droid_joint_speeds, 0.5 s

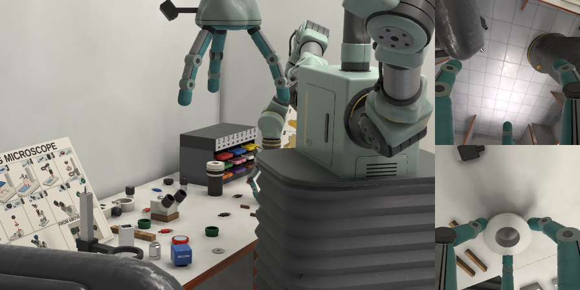R joints 45 123 -116 110 -86 27 -19, -6 -614 35, 0 0 -100, -97 25 0, 68, tips 0 -42 146, 37 21 146, -36 21 146. L joints 151 49 -127 75 -119 148 -131, 426 419 506, -1 0 -100, 0 -100 0, 142, tips 0 82 147, 71 -41 147, -71 -41 147. Torso joints 334. Base. Camera 692 1380 638, -25 -95 -21, -97 25 2

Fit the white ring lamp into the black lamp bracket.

[-0.23, 0.05, 0.28, 0.31, -0.34, 0.00, 0.71, 0.63, 0.000, 0.000, 0.000, 0.000, 0.000, 0.000, 0.000, 0.000, 0.000, -0.01, 0.00, 0.00, 0.00, 0.00, 0.00, 0.00, 0.00, 0.000, 0.000, 0.000, 0.000, 0.000, 0.000, 0.000, 0.000, 0.000, 0.002, 0.000, 0.000, 0.000]
